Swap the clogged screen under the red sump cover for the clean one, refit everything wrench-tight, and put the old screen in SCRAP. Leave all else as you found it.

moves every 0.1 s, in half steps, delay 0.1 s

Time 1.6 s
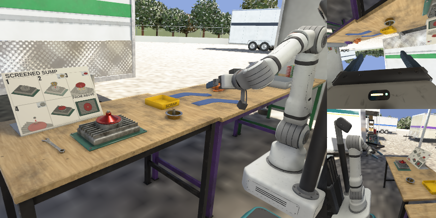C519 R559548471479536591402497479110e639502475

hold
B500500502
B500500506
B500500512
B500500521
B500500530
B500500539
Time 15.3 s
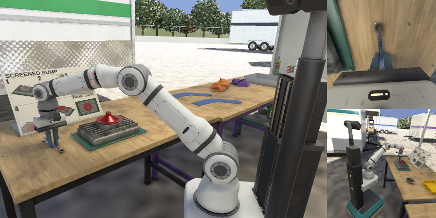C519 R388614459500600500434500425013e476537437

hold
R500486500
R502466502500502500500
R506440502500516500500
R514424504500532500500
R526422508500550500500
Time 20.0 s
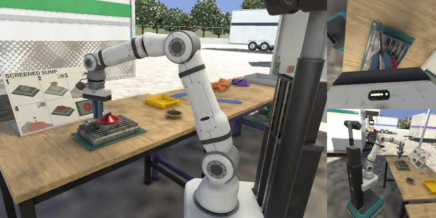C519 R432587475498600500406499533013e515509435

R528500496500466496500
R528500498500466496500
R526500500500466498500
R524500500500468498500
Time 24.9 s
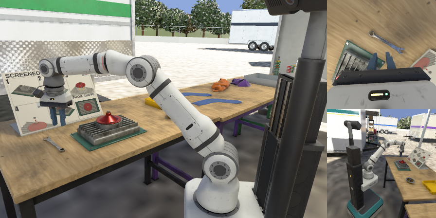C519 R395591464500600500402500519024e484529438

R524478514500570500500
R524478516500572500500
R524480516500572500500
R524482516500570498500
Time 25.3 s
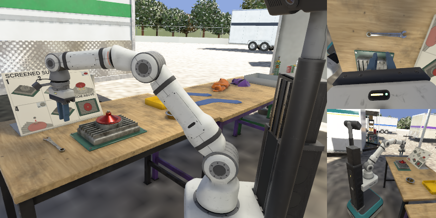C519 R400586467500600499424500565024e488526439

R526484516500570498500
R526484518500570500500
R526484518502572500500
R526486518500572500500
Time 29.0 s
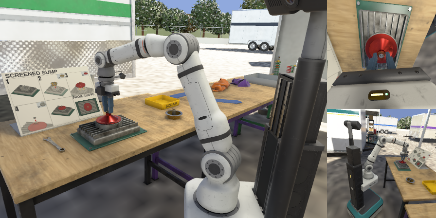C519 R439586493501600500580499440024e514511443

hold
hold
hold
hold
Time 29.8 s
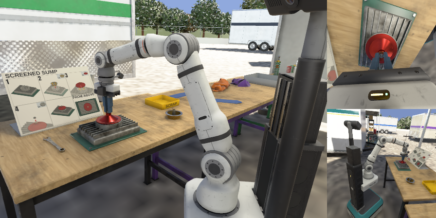C519 R438586493500600500592500460012e514511442

R502500500500418500500
R502500500500418500500
R502500500500418500500
R502500500500420500500
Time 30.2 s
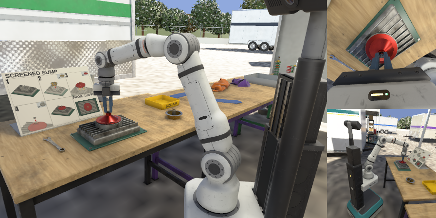C519 R438586493500600500598500519012e514511442

R500500500500420498500
R500500500500418498500
R500500500500418500500
R500498500500418500500
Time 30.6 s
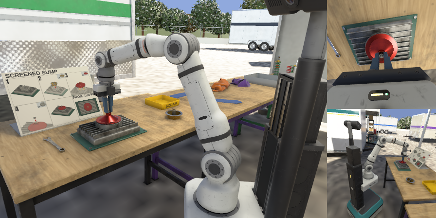C519 R439586493500600500571500571012e514511442

R500498500500418500500
R500498500500418500500
R500498498500418500500
R500498498500418500500
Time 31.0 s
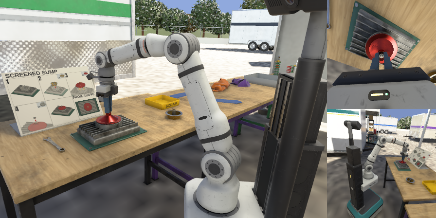C519 R439586493500600500519500598012e514511442

R500498498500418500500
R500498498500418500500
R500498498500418500500
R500498498500418500500
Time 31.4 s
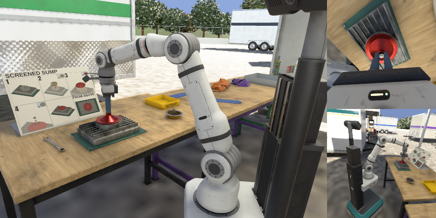C519 R439586493499600500460500592012e515511442

R500498498500418500500
R500498498500418500500
R500498498500418498500
R500498498500418498500
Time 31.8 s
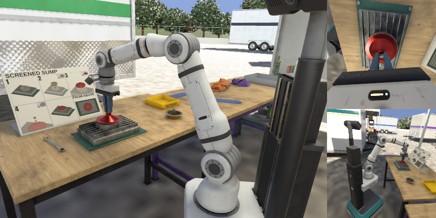C519 R439586493499600500415499553012e515511442

R500498498498418500500
R500498498498420500500
R502498498500420500500
R502498498500418500500
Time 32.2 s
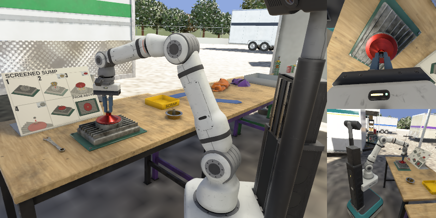C519 R438586493500600500400500497012e514511443

R502498498500418500500
R502498498498418500500
R502498498498436498500
R502498498500468498500
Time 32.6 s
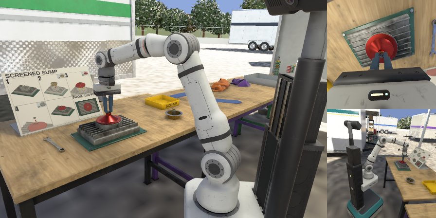C519 R438586493500600500421500439012e514511443

hold
R502498498500500500500
hold
R502498498500500500510
R502498498500500500509
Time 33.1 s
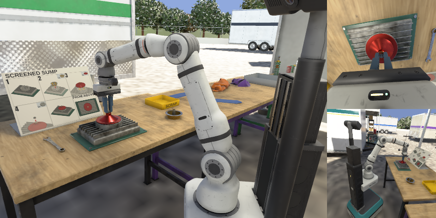C519 R438586493500600500423500436012e514511442

hold
hold
R500500500500526500500
R500500500500568500500
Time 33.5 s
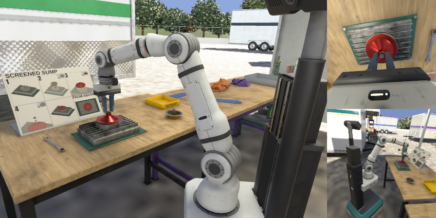C519 R439586493500600500422500437021e514511442

R500500500500598500500
R500500500500610500500
R500500500500612500500
R500500500500610500500
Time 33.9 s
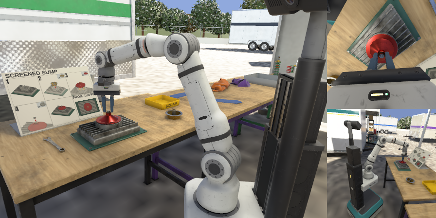C519 R439586493500600500400500502021e514511442

R500500500500610500500
R500500500500610500500
R500498500500612500500
R500498500500612500500
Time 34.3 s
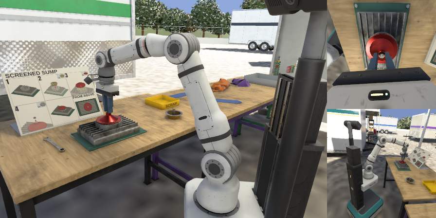C519 R439586493500600500432500573021e514511442

R500500500500610500500
R500500500500610500500
R500500500500610500500
R500500500500612500500
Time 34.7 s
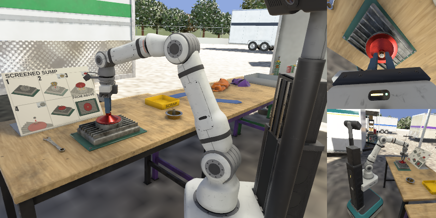C519 R439586493500600500506500600021e514511442

R500500500500612500500
R500500500500610500500
R502500500500610500500
R502500500500610500500
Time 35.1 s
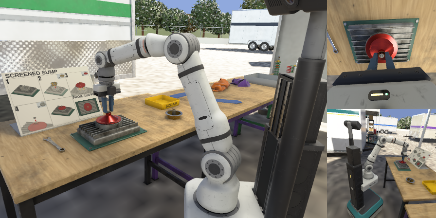C519 R438586493500600500576500565021e514511442

R500498500500612500500
R500498500500612500500
R500500500500610500500
R500500500500610500500
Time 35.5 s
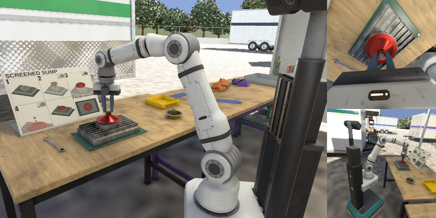C519 R439586493500600500600500490021e514511442

R500500500500610500500
R500500500500612500500
R500500500502612500500
R500500500502610500500
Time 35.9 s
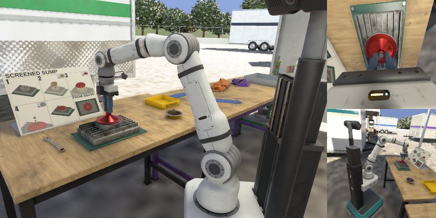C519 R439586493500600500562500421021e514511442

R500498500500586500500
R500498500500544500500
R500500500
hold
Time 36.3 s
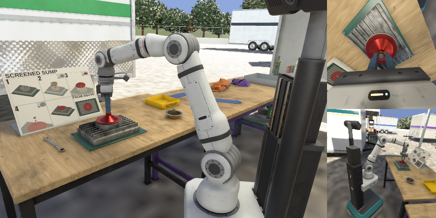C519 R439586493501600500517500401021e514511442

R500500500500500500479
hold
hold
hold
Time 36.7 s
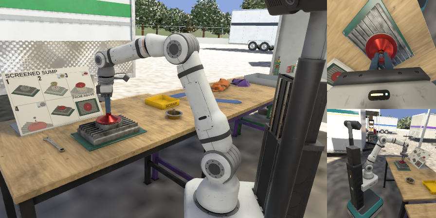C519 R439586493501600500516500401013e514511442

hold
hold
R502500498500476500500
R502500498500432500500
R502500498498400500500
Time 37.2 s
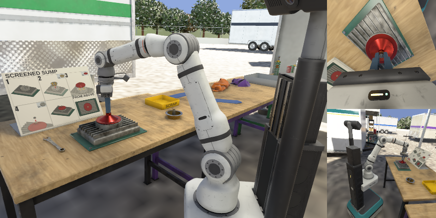C519 R439586493500600500522500403012e514511442

R502500498498390500500
R502498498500388500500
R502498498500388498500
R502498498500388498500
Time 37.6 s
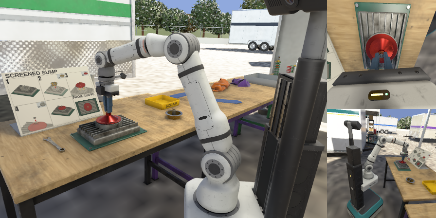C519 R438586493500600501583501444012e515511442

R502498498498388498500
R502498498498388498500
R502498498500388500500
R502498498500388500500
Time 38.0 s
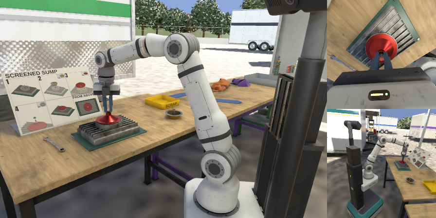C519 R438586493500600501595500531012e515511442

R502498498500388498500
R502498498500388498500
R502498498498388498500
R502498498498388498500
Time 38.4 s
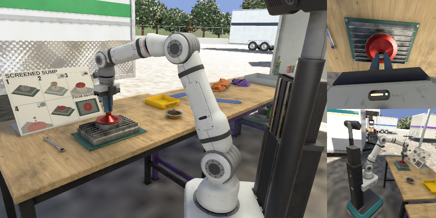C519 R438586493499600501553500585012e515511442

R502498498500388500500
R502498498500388500500
R502498498500388500500
R502498498500388498500
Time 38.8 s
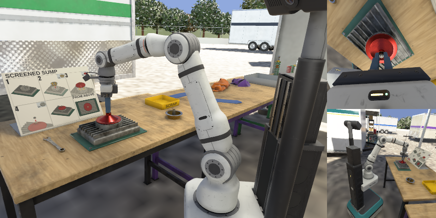C519 R438586493499600500475500597012e515511442

R502498498500388498500
R502498498500388500500
R502498498498388500500
R502498498498388498500
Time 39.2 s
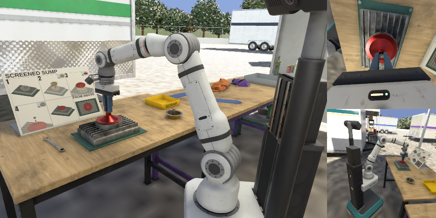C519 R438586493499600500413499549012e515511442

R502498498500388498500
R502498498500388500500
R502498498498388500500
R502498498498412500500
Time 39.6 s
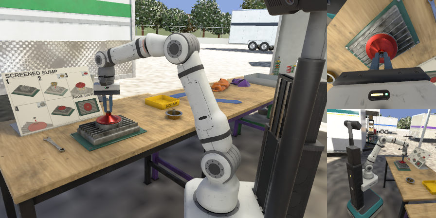C519 R438586493500600500404500471012e514511442

R502498498500456500500
R502498498500488500500
hold
hold
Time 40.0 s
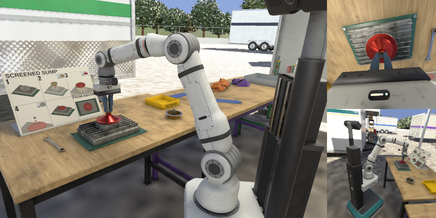C519 R438586493500600500423500436012e514511442

R502498498500500500510
R502498498500500500509
hold
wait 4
R500500500
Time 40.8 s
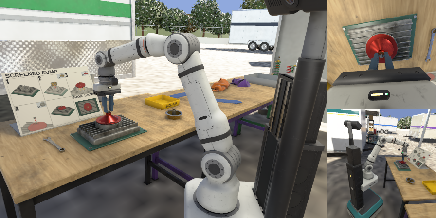C519 R439586493500600500423500436021e515511442

R500500500500524500500
R500500500500566500500
R500500500500598500500
R500500500500610500500
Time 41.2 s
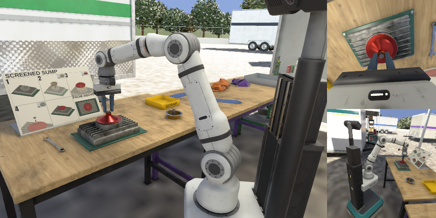C519 R439586493500600500411500454021e515511442

R500500500500612500500
R500500500500612500500
R500500500500610500500
R500498500500610500500
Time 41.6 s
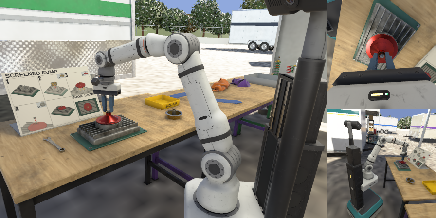C519 R439586493500600500405500532021e515511442

R500498500500610500500
R500500502500612500500
R500500500500612500500
R500500500500610500500
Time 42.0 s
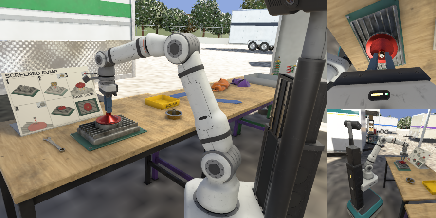C519 R439586493500600500457500590021e515511442

R500500500500610500500
R500500500500610500500
R500500500500612500500
R500498500500612500500
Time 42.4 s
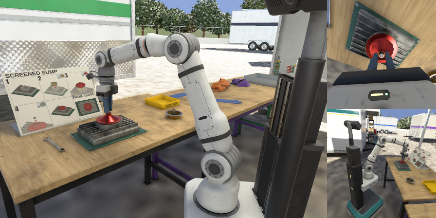C519 R439586493500600500535500594021e514511442

R500500500500610500500
R500500500500610500500
R500500500500610500500
R500498500502610500500
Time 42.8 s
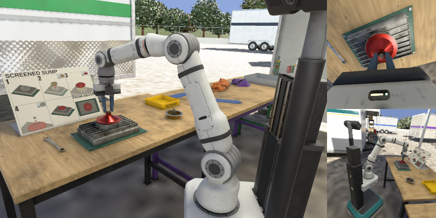C519 R439586493500600500592500540021e514511442

R502500500502612500500
R502500500500612500500
R500500500500610502500
R500500500500610500500
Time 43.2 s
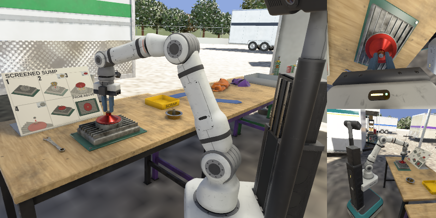C519 R439586493501600500592499461021e514511442

R500498500500610500500
R500500500500612500500
R500500500502588500500
R500500500500544500500
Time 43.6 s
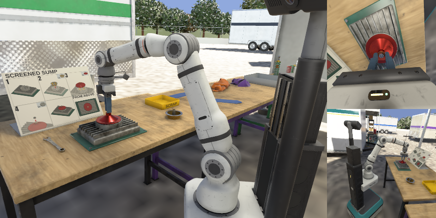C519 R439586493501600500536499407021e514511442

hold
hold
R500500500502500500479
hold
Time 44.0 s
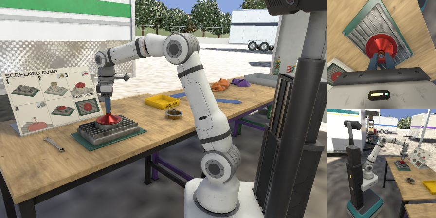C519 R439586493501600499517499401021e514511443

hold
hold
hold
hold
R500498498498476500500
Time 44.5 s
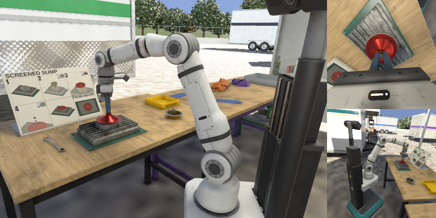C519 R439586493501600500517500401012e514511442

R500498498498432500500
R500498498500400500500
R500498498500390500500
R500498498498390500500
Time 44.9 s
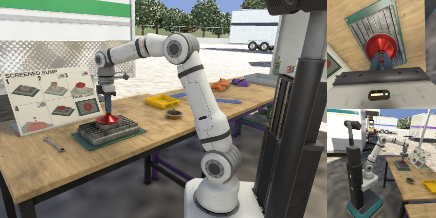C519 R439586493500600500555500417012e514511442

R500498498498390500500
R500498498500390500500
R500498498500388500500
R502498498500388498500
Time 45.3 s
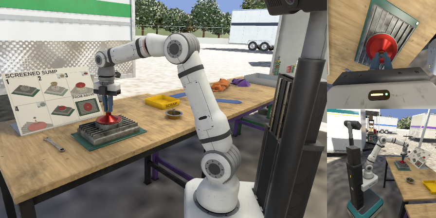C519 R438586493500600501598500481012e514511442

R502498498500390498500
R502498498498390500500
R502498498498390498500
R502498498500388498500
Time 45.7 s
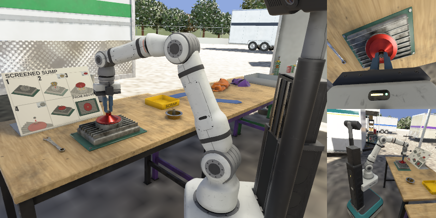C519 R438586493499600501581500558012e515511442

R502498498500388500500
R502498498500390500500
R502498498500390498500
R502498498500390498500
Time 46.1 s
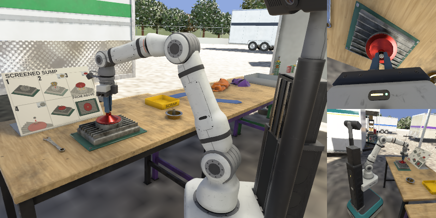C519 R438586493499600500514500599012e515511442

R502498498500388498500
R502498498500388500500
R502498498500390500500
R502498498500390498500
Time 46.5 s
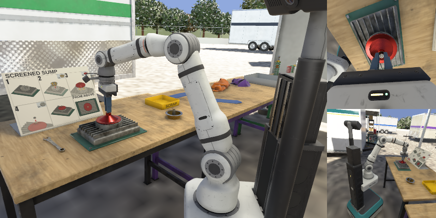C519 R438586493499600500438499579012e515511442

R502498500500390498500
R502498500498390498500
R502498500498388500500
R502498500500388500500
